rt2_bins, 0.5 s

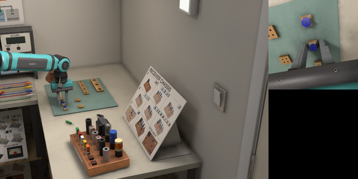R 526 -315 31, 0 0 -100, -42 91 0, 30. Base. Camera -1236 -869 948, 90 8 -42, 9 -100 0

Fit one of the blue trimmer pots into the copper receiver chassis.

0 128 127 135 128 128 128 255 128 128 128
